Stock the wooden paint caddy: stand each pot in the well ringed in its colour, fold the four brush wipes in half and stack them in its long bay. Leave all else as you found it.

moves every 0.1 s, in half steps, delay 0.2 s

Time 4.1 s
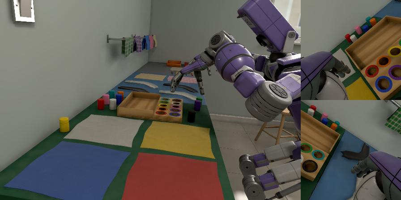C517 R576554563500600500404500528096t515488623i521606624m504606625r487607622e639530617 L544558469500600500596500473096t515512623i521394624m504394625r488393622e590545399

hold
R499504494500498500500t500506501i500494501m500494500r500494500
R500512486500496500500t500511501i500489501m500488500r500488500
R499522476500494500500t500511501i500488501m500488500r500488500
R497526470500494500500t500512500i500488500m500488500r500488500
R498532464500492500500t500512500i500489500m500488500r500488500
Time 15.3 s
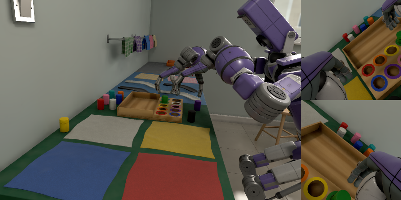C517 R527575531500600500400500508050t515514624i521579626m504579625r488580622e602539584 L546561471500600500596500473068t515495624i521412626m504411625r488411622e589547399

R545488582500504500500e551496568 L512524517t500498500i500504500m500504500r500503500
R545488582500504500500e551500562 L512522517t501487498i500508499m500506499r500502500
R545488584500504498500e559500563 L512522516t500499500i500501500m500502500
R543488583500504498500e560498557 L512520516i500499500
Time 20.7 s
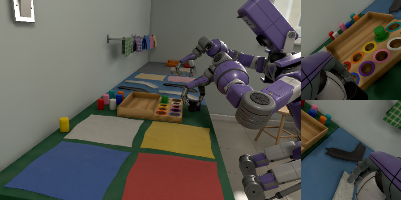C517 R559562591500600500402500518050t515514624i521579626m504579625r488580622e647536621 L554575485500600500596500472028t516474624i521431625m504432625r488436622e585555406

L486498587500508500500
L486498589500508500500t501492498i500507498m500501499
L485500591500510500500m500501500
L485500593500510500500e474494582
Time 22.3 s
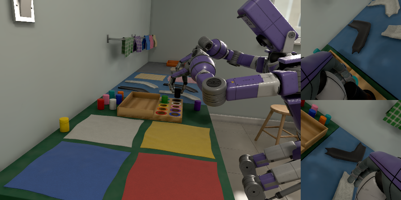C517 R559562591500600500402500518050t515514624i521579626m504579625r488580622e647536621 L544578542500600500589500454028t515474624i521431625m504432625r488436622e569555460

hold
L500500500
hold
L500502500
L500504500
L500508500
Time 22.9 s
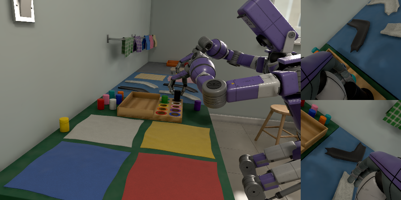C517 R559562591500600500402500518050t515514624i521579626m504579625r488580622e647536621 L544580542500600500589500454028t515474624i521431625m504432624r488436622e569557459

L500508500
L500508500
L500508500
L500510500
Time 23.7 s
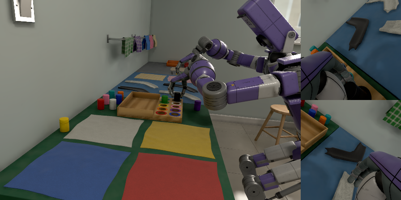C517 R559562591500600500402500518050t515514624i521579626m504579625r488580622e647536621 L544584542500600500589500454028t515474624i521431625m504432624r488436622e570559459

L500512500
L500508500e498498496
hold
Lt501490498m500502500
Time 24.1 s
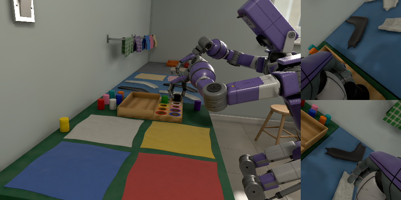C517 R559562591500600500402500518050t515514624i521579626m504579625r488580622e647536621 L544586542500600500589500454028t515475624i521431625m504432624r488436622e570560458

Lt501492499m500501500
Lt501490498i500508498m500502500
Lt500495499i500504499m500501500
Lt500500499i499500500m500500499
Lt500501500i500499500m500499500r500499500
Lt500501500i500498500m500498500r500498500
Lt500502500i500498500m500497500r500497500
Lt500503500i500497500m500497500r500496500
Lt500508500i500492500m500491500r500488500
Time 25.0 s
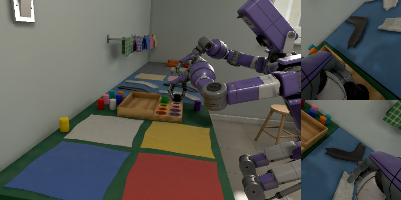C517 R559562591500600500402500518050t515514624i521579626m504579625r488580622e647536621 L544586542500600500589500454031t515476624i521429625m504431624r488435622e570560458

Lt500508500i500493500m500492501r500488500
Lm500494501r500491500
Lr500496500
Lm500499500
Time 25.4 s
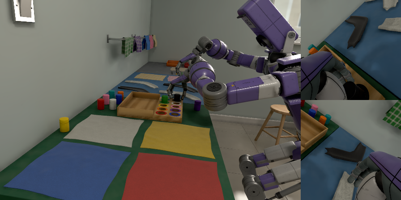C517 R559562591500600500402500518050t515514624i521579626m504579625r488580622e647536621 L544586542500600500589500454045t515483624i521422625m504423625r488424622e570560458

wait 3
L500488500
L500472500
L500454500
L502444496
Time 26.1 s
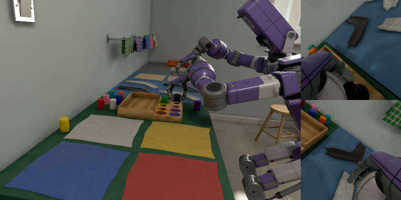C517 R559562591500600500402500518050t515514624i521579626m504579625r488580622e647536621 L544585542500600500589500454050t515486624i521421625m504421625r488420622e570559458

L516448488
L533460478
L551478464
L562494455e500502464
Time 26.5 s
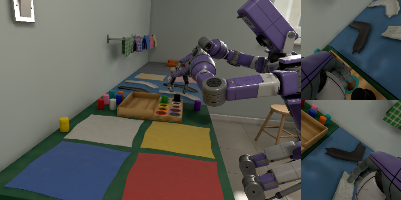C517 R559562591500600500402500518050t515514624i521579626m504579625r488580622e647536621 L545575541500600500589500454050t515486624i521421625m504421625r488420622e568555459

L566500451e501498460
L566502453e497482457
L561502457e495468457
L555504460e496458461
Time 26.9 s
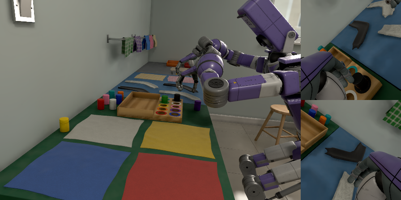C517 R559562591500600500402500518050t515514624i521579626m504579625r488580622e647536621 L557572533499600501589501454050t515486624i521421625m504421625r488420622e568554452

L542510471e498464468
L526518481e501484478
L513524491e501504488
L504526496
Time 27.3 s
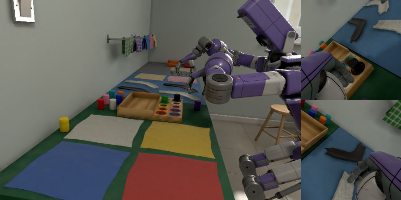C517 R559562591500600500402500518050t515514624i521579626m504579625r488580622e647536621 L568573525499600500589501454050t515486624i521421625m504421625r488420622e568548444

hold
L500506500
hold
hold
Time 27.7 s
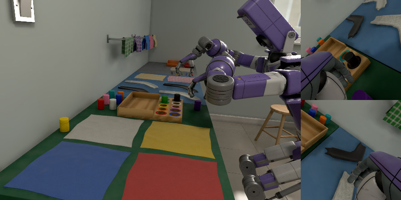C517 R559562591500600500402500518050t515514624i521579626m504579625r488580622e647536621 L570578524500600500589500454050t515486624i521421625m504421625r488420622e568549443

L500510500
L500520500
L500528500
L500530500
L500530500
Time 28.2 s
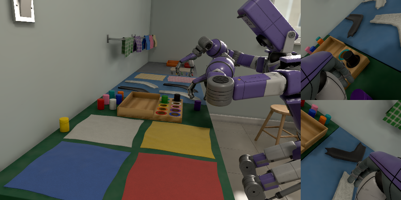C517 R559562591500600500402500518050t515514624i521579626m504579625r488580622e647536621 L570580524500600500589500454050t515486624i521421625m504421625r488420622e568550442

L500526500
L498520500
L500516500
L500510500
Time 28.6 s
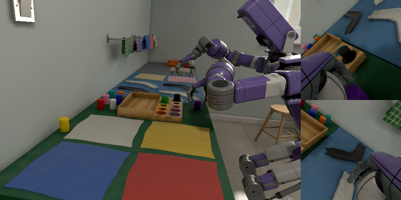C517 R559562591500600500402500518050t515514624i521579626m504579625r488580622e647536621 L570586524500600500589500454050t515486624i521421625m504421625r488420622e569554442

hold
hold
hold
Lt500494500i500505500m500505500r500506500
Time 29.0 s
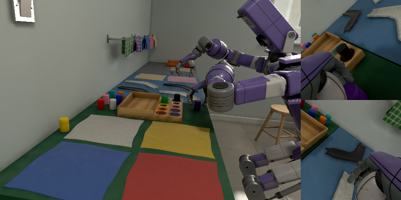C517 R559562591500600500402500518050t515514624i521579626m504579625r488580622e647536621 L570588524500600500589500454050t515486624i521421625m504421625r488420622e570555441

Lt500488500i500511500m500511500r500511500
Lt500488500i500512500m500512500r500512500
Lt501500500i501500500m501500500r500505500
Lt501497499i500501499m500500499r500503500
Lt501491498i500505499m500501499
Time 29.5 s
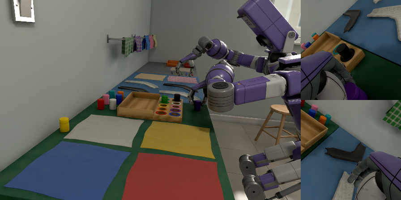C517 R559562591500600500402500518050t515514624i521579626m504579625r488580622e647536621 L570588524500600500589500454030t515476624i521431625m504431625r488432622e570555441

Lt501486497i500509499m500505499r500502500
Lr500502500
Li499508498m500504499r500502500
Lt501489498i499509498r500502500
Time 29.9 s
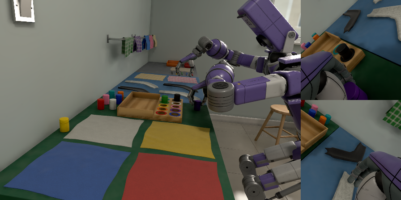C517 R559562591500600500402500518050t515514624i521579626m504579625r488580622e647536621 L570588524500600500589500454028t516474623i521431625m504431625r488433622e570555441

hold
Li500508498
hold
L500490500
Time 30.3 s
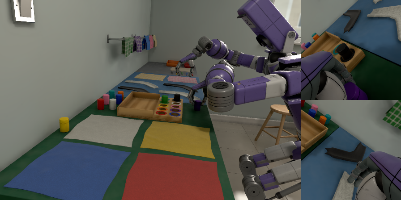C517 R559562591500600500402500518050t515514624i521579626m504579625r488580622e647536621 L570588524500600500589500454028t516474624i521431625m504432625r488436622e570555441

L500472500
L498450500e492468501
L494438497
L483442488500498500500
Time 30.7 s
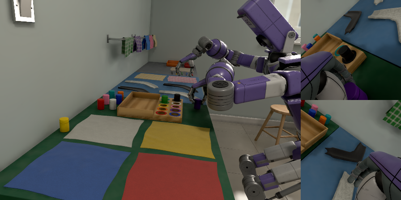C517 R559562591500600500402500518050t515514624i521579626m504579625r488580622e647536621 L570584524500600500589500454028t516474624i521431625m504432625r488436622e569554442

L467454476500494500500
L450472462500490500500
L437486452500488500500
L432496448500488500500
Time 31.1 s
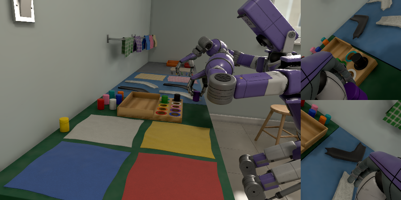C517 R559562591500600500402500518050t515514624i521579626m504579625r488580622e647536621 L565574520500600500590500457028t516474624i521431625m504432625r488436622e568547440

L428500445500488500500
L430500448500488500500e516494451
L433498452500488500500e513490459
L443500457500488502500
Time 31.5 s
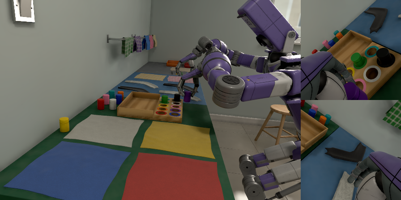C517 R559562591500600500402500518050t515514624i521579626m504579625r488580622e647536621 L551573510500600500593500464028t516474624i521431625m504432625r488436622e571547429

L452506462500490502500
L465514474500492500500
L480526486
L493530495
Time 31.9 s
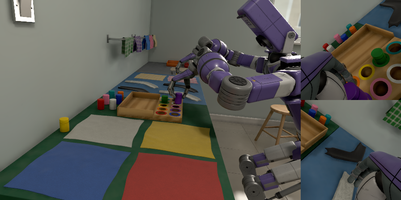C517 R559562591500600500402500518050t515514624i521579626m504579625r488580622e647536621 L539573501500600500596500472028t516474624i521431625m504432625r488436622e574546422

L498530498
L500522500
hold
hold
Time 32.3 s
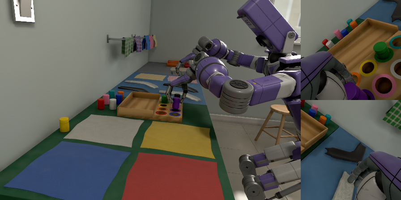C517 R559562591500600500402500518050t515514624i521579626m504579625r488580622e647536621 L538579500500600500596500473028t516474624i521431625m504432625r488436622e575548420

hold
L502502500
L502504500
L502506500
L500506500
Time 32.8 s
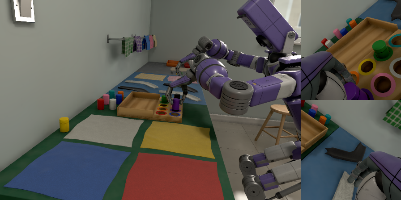C517 R559562591500600500402500518050t515514624i521579626m504579625r488580622e647536621 L538580500500600500596500473028t516474624i521431625m504432625r488436622e575549420

L500508500
L500508500
L500510500
L500510500
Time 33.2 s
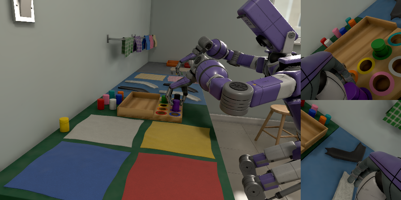C517 R559562591500600500402500518050t515514624i521579626m504579625r488580622e647536621 L538582500500600500596500473028t516474624i521431625m504432625r488436622e575550420

L500510500
L500510500
L500512500
L500510500
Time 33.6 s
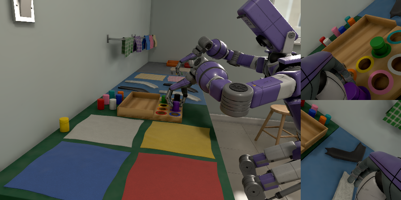C517 R559562591500600500402500518050t515514624i521579626m504579625r488580622e647536621 L538583500500600500596500473028t516474624i521431625m504432625r488436622e575551420

hold
hold
L500500500
hold
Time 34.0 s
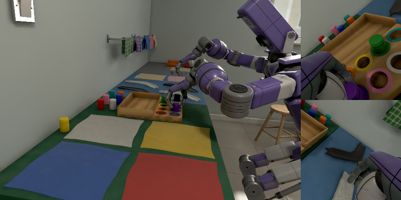C517 R559562591500600500402500518050t515514624i521579626m504579625r488580622e647536621 L538585500500600500596500473028t516474624i521431625m504432625r488436622e576552420

Lt501491498i499506499m500502500
Lt500497500i500502500m500501500
Lt500501500i500499500m500499500r500499500
Lt500501500i500499500m500499500r500498500
Lt500502500i500498500m500498500r500497500
Lt500502500i500498500m500497500r500497500
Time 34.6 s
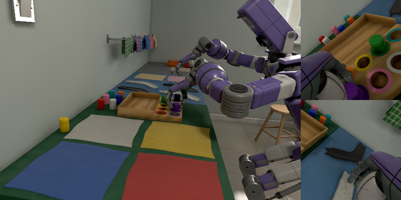C517 R559562591500600500402500518050t515514624i521579626m504579625r488580622e647536621 L538585500500600500596500473030t515475624i521430625m504431625r488435622e576552420

Lt500506500i500495500m500494500r500493500
Lt500509500i500493500m500492500r500488500
Li500494500r500489500
hold
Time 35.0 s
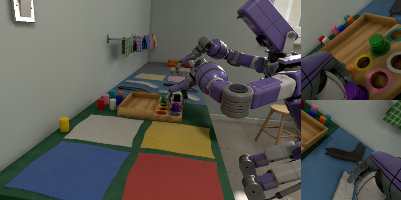C517 R559562591500600500402500518050t515514624i521579626m504579625r488580622e647536621 L538585500500600500596500473039t515480624i521426625m504426625r488429622e576552420

hold
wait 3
L500490500t500499500i500501500m500501500r500501500
L500476500
L500462500
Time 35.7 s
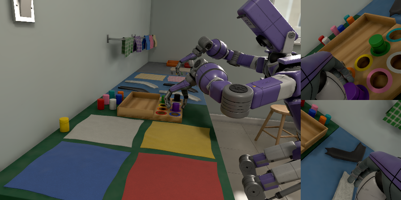C517 R559562591500600500402500518050t515514624i521579626m504579625r488580622e647536621 L538585500500600500596500473049t515485624i521421625m504421625r488420622e576552420

L498454500e493470507
L496450502
L494448501
L494454501
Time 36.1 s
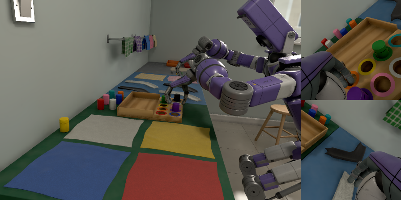C517 R559562591500600500402500518050t515514624i521579626m504579625r488580622e647536621 L538579500500600500596500473048t515484624i521422625m504422625r488421622e575549421

L492460503
L494468503
L494472503
L496484502
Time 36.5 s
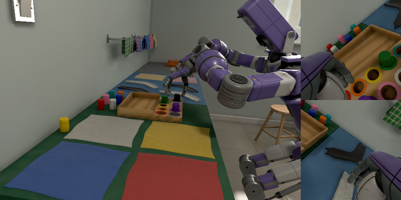C517 R559562591500600500402500518050t515514624i521579626m504579625r488580622e647536621 L537569501500600500596500473047t515484624i521422625m504422625r488421622e573544422

L498494500
hold
hold
B503501500
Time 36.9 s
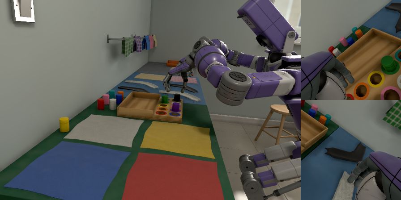C517 R559562591500600500402500518050t515514624i521579626m504579625r488580622e647536621 L536565501500600500596500473047t515484624i521422625m504422625r488421622e573542424

B513505502
B526511504
B540517506
B550521507
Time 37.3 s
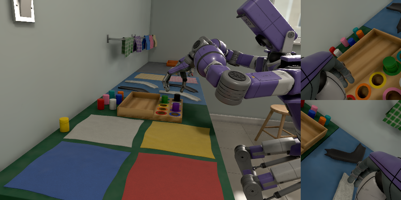C517 R557562590499600500402499517050t515514624i521579626m504579625r488580622e645536621 L533565500500600500596500473047t515484624i521422625m504422625r488421622e571542423

B557524507
B559525508
B556524508
B549521507
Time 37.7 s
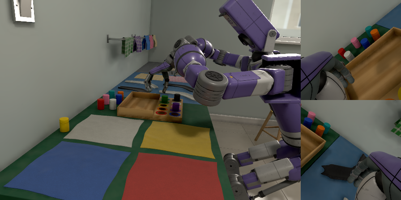C517 R531562585500600500401500515050t515514624i521579626m504579625r488580622e622536618 L510565494500600500597500475047t515484624i521422625m504422625r488421622e552542419

B541517505
B528512504
B513506502
hold
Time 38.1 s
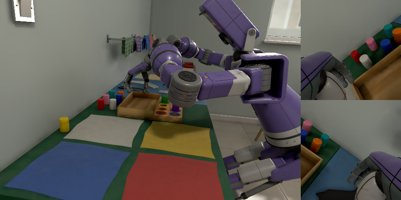C517 R508563579500600500401500514050t515514624i521579626m504579625r488580622e597536614 L489566488500600500597500477047t515484624i521422625m504422625r488421622e531542413

hold
hold
hold
hold
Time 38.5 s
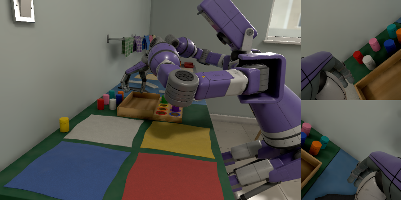C517 R507562579500600500401500513050t515514624i521579626m504579625r488580622e593536613 L488565488500600500597500477047t515484624i521422625m504422625r488421622e528542412

hold
L486502515t500499500i500502500m500501500r500502500
L471504529t500497500r500503500
L457506545t500492500i500504500m500502500
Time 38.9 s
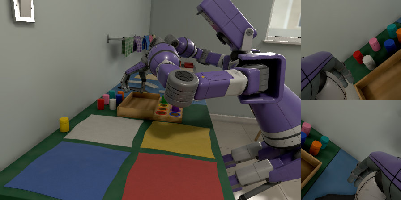C517 R507562579500600500401500513050t515514624i521579626m504579625r488580622e594536613 L487565488500600500597500477047t515484624i521422625m504422625r488421622e528542412

L450506553t500498500i500501500m501500500
L443506560t500501500m500501500
L440508564
L438508565
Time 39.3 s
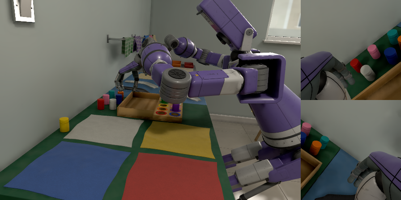C517 R507562579500600500401500513050t515514624i521579626m504579625r488580622e593536613 L480566496501600500597499477040t515479624i521425625m504424625r488424622e524543421

L438508565e487488577
L438508563e491484579
L438506563
L443508560500498502500
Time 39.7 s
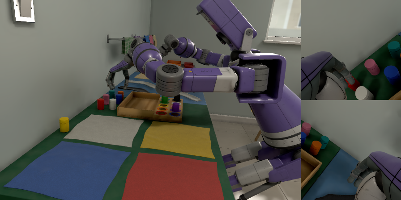C517 R507562579500600500401500513050t515514624i521579626m504579625r488580622e593536613 L465568510501600500597499477043t515482624i521425625m504424625r488424622e521541437

L443508558
L450510551
L459516542
L472524529
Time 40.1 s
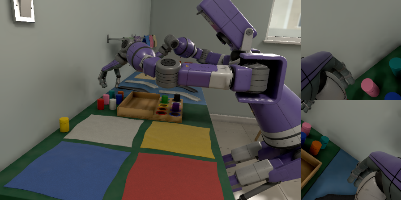C517 R507562579500600500401500513050t515514624i521579626m504579625r488580622e593536613 L454570522501600499597499477043t515482624i521425625m504424625r488424622e520538455

L482530518
L487532511
L491526507
L496516504
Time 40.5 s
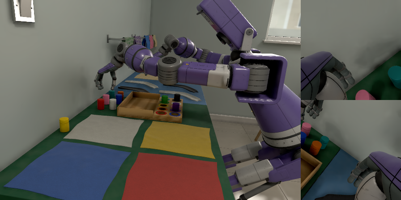C517 R507562579500600500401500513050t515514624i521579626m504579625r488580622e593536613 L449574527501600500597499477043t515482624i521425625m504424625r488424622e523538467

hold
hold
hold
L500508500
L500520500
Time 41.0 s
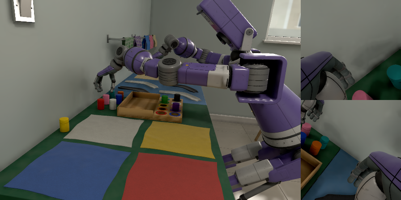C517 R507562579500600500401500513050t515514624i521579626m504579625r488580622e594536613 L448578528500600500597500477043t515482624i521425625m504424625r488424622e523539469

L500528500
L500530500
L500530500
L500526500
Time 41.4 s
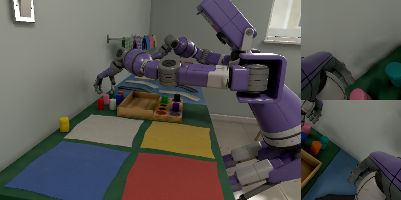C517 R507562579500600500401500513050t515514624i521579626m504579625r488580622e594536613 L448581528500600500597500478043t515482624i521425625m504424625r488424622e523541468

L500522500
L500516500
L500510500
hold
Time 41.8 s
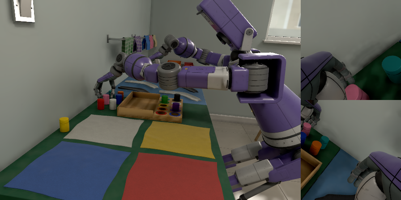C517 R507562579500600500401500513050t515514624i521579626m504579625r488580622e594536613 L448586528500600500597500478043t515482624i521425625m504424625r488424622e524544468

hold
hold
Lt500495500i500505500m500505500r500506500
L500500500t500490500m500511500
Li500505500m500506500r500506500
